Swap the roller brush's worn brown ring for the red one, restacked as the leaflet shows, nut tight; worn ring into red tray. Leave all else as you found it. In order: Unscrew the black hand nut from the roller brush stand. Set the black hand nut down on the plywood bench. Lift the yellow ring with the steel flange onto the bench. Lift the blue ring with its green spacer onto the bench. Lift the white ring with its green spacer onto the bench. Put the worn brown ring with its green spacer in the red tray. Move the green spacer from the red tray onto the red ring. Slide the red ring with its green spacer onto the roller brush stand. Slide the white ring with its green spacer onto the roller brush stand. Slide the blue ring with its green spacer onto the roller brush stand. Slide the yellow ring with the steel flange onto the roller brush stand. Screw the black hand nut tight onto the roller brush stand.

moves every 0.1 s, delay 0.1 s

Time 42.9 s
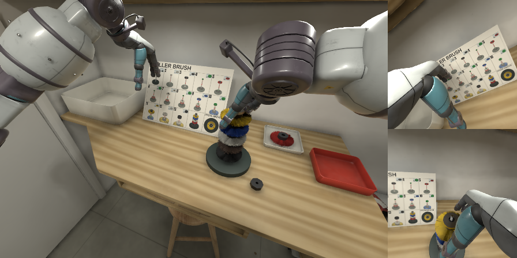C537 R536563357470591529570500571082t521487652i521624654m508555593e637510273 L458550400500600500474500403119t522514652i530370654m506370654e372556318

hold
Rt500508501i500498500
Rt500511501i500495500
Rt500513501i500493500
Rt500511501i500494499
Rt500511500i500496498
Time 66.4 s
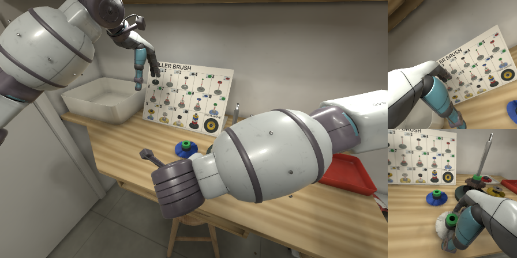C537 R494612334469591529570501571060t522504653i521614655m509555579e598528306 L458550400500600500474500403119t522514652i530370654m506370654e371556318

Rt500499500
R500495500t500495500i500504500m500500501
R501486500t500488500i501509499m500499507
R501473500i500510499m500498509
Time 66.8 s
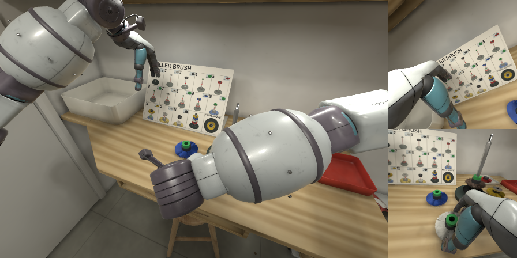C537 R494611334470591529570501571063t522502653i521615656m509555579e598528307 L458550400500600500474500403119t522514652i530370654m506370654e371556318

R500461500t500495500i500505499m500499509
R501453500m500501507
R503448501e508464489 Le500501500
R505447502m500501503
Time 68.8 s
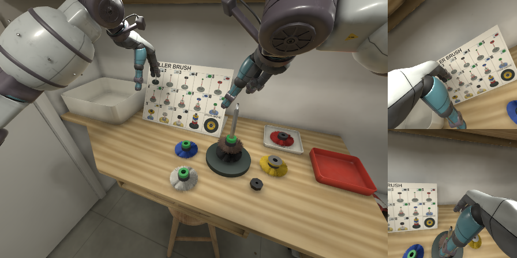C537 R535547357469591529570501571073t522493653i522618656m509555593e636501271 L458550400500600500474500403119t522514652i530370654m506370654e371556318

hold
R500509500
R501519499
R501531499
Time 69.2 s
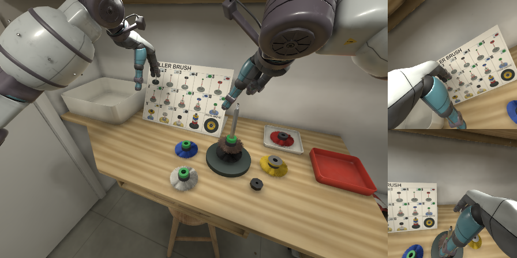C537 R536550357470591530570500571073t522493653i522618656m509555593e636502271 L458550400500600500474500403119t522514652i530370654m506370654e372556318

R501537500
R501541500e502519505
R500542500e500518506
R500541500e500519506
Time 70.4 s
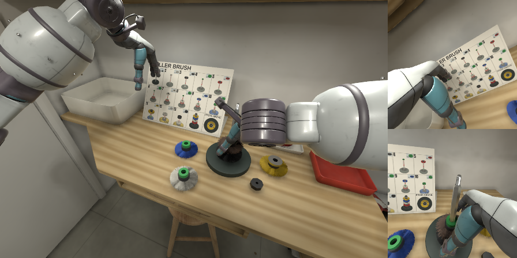C537 R536592357470591530570500571073t522493653i522618656m509555593e637525277 L458550400500600500474500403119t522514652i530370654m506370654e371556318

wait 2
Rt500501500i500504499
Rt500505500i500501499
Rt500508500i500497499
Rt499510500i499494499
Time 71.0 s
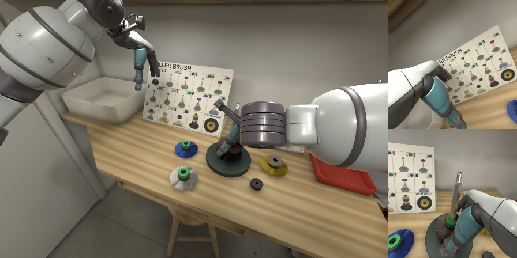C537 R536593357470591530570500571069t522496654i522617656m509555593e637525277 L458550400500600500474500403119t522514652i530370654m506370654e371556318

Rt499510500
Rt500509500i500495499
Rt500501500i501500500
Rt501509501i501492501m500500497
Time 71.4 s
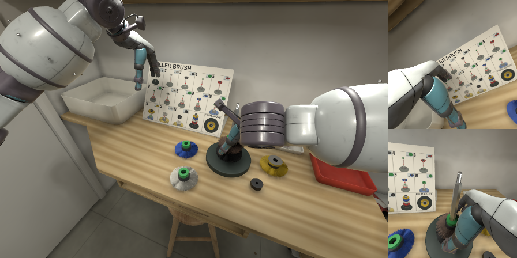C537 R536593357470591530570500571059t521504653i521613655m509555593e637525277 L458550400500600500474500403119t522514652i530370654m506370654e371556318

Rt500517500i501483501m500499496
Rt501520500i501481501
Rt501521499i501480500m500500496
Rt501521499m500500496
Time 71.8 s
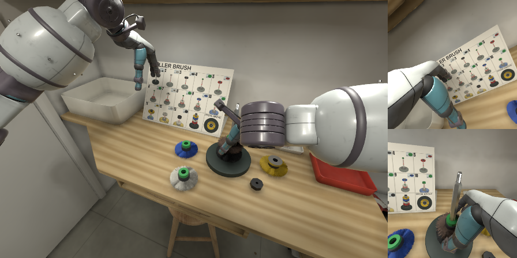C537 R536593357470591530570500571057t522505654i522611655m509554589e637525277 L458550400500600500474500403119t522514652i530370654m506370654e371556318

Rm500500496
Rm500500496
hold
R500498500m500500496
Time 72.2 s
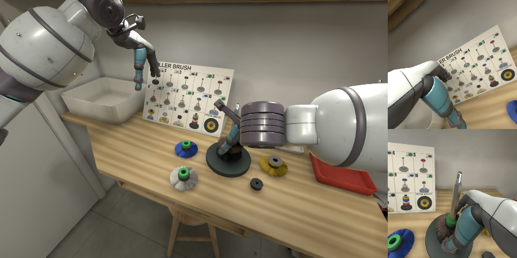C537 R536593357470591530570500571057t522505653i521611655m509554583e637525277 L458550400500600500474500403119t522514652i530370654m506370654e371556318

R500489500
R500478500m500501497e501486497
R500466500e501477495
R500458500
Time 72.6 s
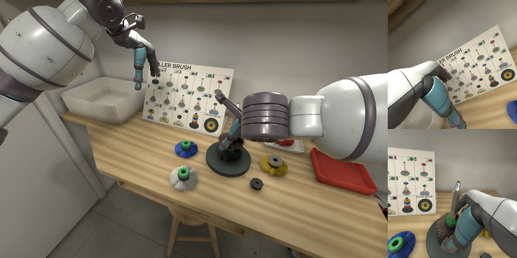C537 R536587356470591530570500571057t522505653i521611655m509555580e637522276 L458549400500600500474500403119t522514652i530370654m506370654e371555318

R500454500
R500456499
R500456500e499475493
R501455500
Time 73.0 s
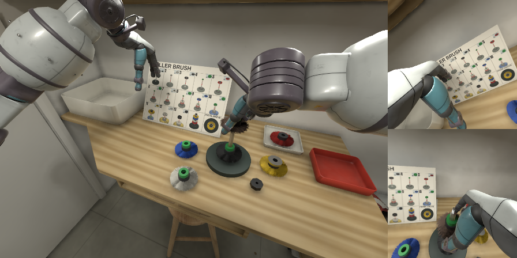C537 R536569357470591530570500571058t522505653i521611655m509555579e637513274 L458550400500600500474500403119t522514652i530370654m506370654e371556318

R500454499
R501455499
R505463499
R512472498e504486487
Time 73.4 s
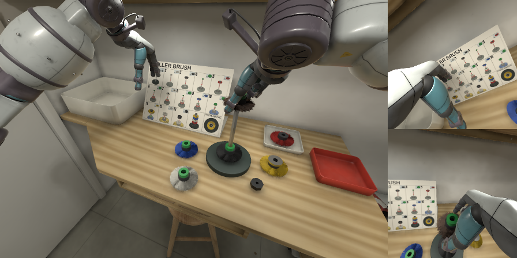C537 R536550357470591530570500571058t522505653i521611655m509555579e637504271 L458549400500600500474500403119t522514652i530370654m506370654e372556318

R527481496500501500500
R542487493500502500500
R552493491500503500500
R554497490500503500500e528511459
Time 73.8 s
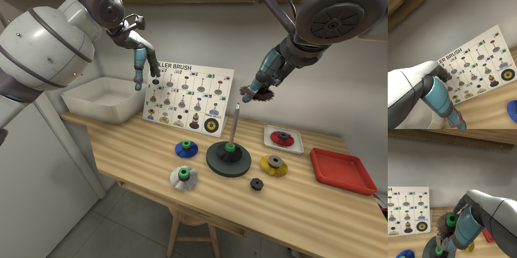C537 R549542354470591530572500570058t522505653i521611655m509555579e643502262 L458550400500600500474500403119t522514652i530370654m506370654e372556318

R554500491500504500500e526510458
R553502491500505500500
R553504491500505500500
R553507491500506500500
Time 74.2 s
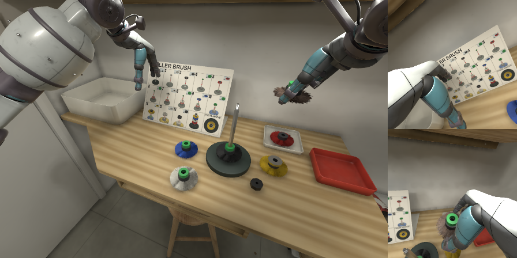C537 R572543350472590532576500565058t522505653i521611655m509555579e654507245 L458550400500600500474500403119t522514652i530370654m506370654e371556318

R553509491500507499500e516515464
R552512491499508499500e513512466
R550516491500508500500e512515466
R549519492500508500500t499521500i502480500m500501499e512519467
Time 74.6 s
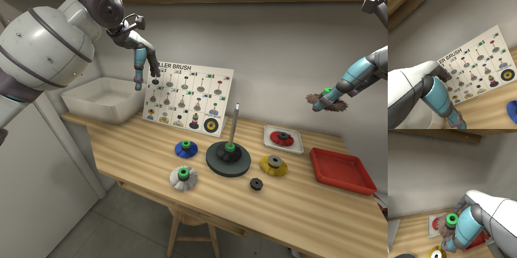C537 R594547346476591534582500557058t522505653i521611655m509555579e661513229 L458550400500600500474500403119t522514652i530370654m506370654e371556318

R548524492500507500500e509519470
R545529493500507500500e508517471
R540535494500507499500
R535540494500506499500
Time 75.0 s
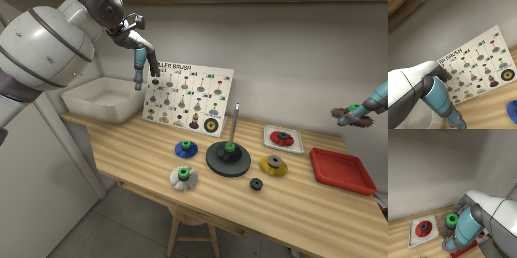C537 R614558343479591537588501548058t520505653i522611655m509556578e665521216 L458550400500600500474500403119t522514652i530370654m506370654e371556318

R530545495500505500500
R525548496500504500500
R518551497500504500500t502521500
R512552498e501510496
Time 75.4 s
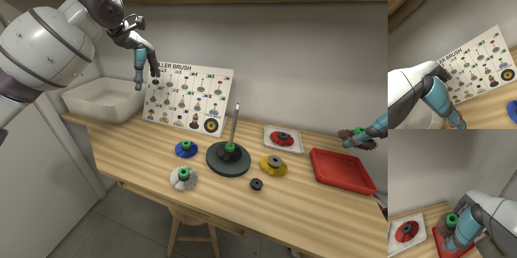C537 R626577341482591538590501543058t520505653i522611655m509556578e667529208 L458550400500600500474500403119t522514652i530370654m506370654e371556318

R507548499501502500500
R504540500501502499500
R501529499
R500517500
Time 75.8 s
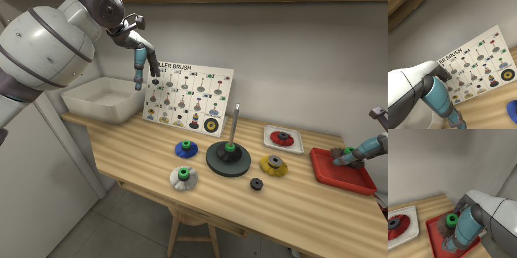C537 R629596341483591539592500540058t521505654i522611655m509556578e667533207 L458550400500600500474500403119t522514652i530370654m506370654e371556318

R500506500
hold
hold
R500500500
R500502500
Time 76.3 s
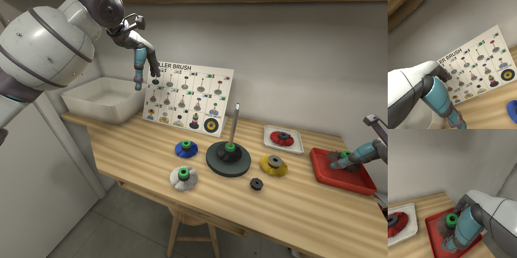C537 R629599341484591539592500540058t521505654i522611655m509556578e667535208 L458550400500600500474500403119t522514652i530370654m506370654e371556318

R500511499
R501520499
R501523500500500501500
R500521500
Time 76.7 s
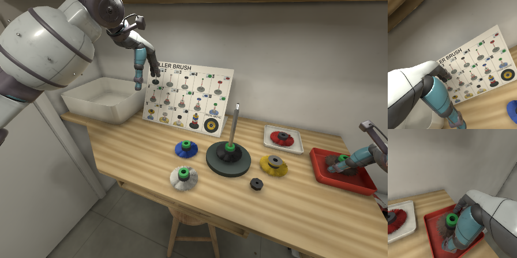C537 R629605340483591539592500540058t521505654i522611655m509556578e667536208 L458550400500600500474500403119t522514652i530370654m506370654e371556318

R500516500
R500511500
R500505500
hold
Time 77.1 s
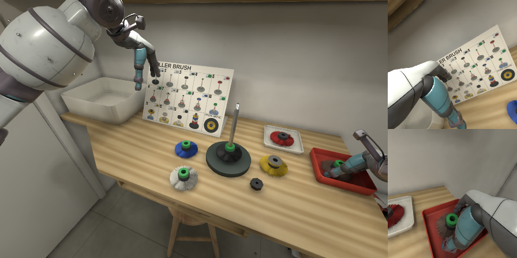C537 R630611340483591539592501540058t521505654i522611655m509556578e667538209 L458550400500600500474500403119t522514652i530370654m506370654e371556318

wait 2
Rt501511500i500490500
R500501500t500501500i500500501
Rt500499500i500501500
R500500500
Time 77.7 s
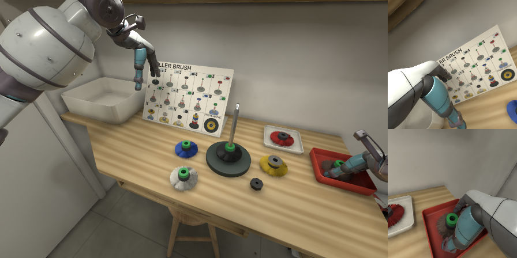C537 R630611340483591539592501540060t522505653i522613655m509556578e667538209 L458550400500600500474500403119t522514652i530370654m506370654e371556318

R499493500t500499500i500499500
R499486500t500498500i500500501e500492500
R499484500t500497500i500502500e500492499
R499488501t500496500i500502500
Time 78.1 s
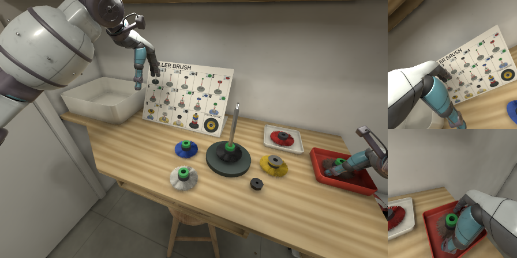C537 R629607340483591539592500540062t522503653i522614656m509556578e667536209 L458549400500600500474500403119t522514652i530370654m506370654e371555318

R500494501m500499505
Rt500498500i500502499m500498509
Rm500498509
Rm500499508
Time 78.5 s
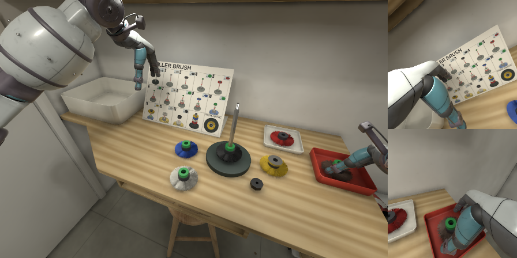C537 R629605341483591539592500540066t522499653i522616655m509554585e667535209 L458550400500600500474500403119t522514652i530370654m506370654e371556318

Rt500501500i500499500m500500506
R500500502t500505500i500495500
R500500504t500508500i500492500
Rt500510500i500490500
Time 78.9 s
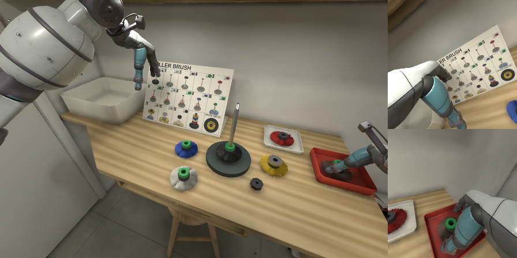C537 R629605341483591539592500540062t522502653i522613655m509554592e667536209 L458549400500600500474500403119t522514652i530370654m506370654e371556318

Rt500511500i500490500
Rt500511500i500489500
R500500500t500510500i500489500
Rt499509500i500489500
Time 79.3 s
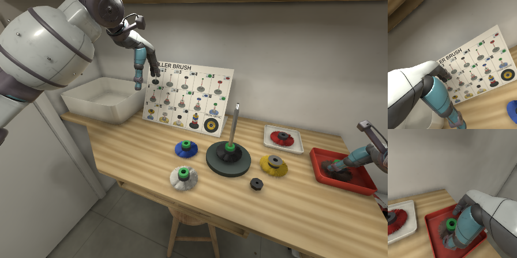C537 R629605342483591539592500540042t522514653i522600655m509554592e667535210 L458549400500600500474500403119t522514652i530370654m506370654e371556318

Rt499509500i500489500
Rt500509500i501489500
Rt500510500i501489500
Rt500510500i501489500
